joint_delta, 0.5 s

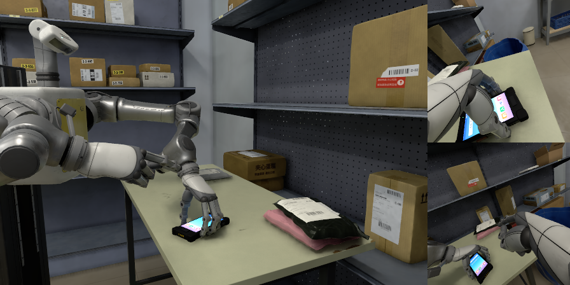R joints -29 61 41 133 -90 48 -128, 407 -344 208, 34 75 -57, 93 -36 7, 0, tips 27 86 102, 31 119 131, 6 43 72, -10 40 64. L joints 85 23 -96 111 39 -49 88, 505 -197 18, -13 -14 -98, -73 68 0, 72, tips 10 0 134, 25 -87 136, 7 -90 135, -11 -92 131. Torso joints 578. Camera 518 -982 370, 5 99 -15, 100 -5 -1

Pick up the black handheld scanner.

R508542495493514526499500t500499500i500500500m500500497r500500500 L534515519520554494490482t503451494i498528494m499515497r500508499
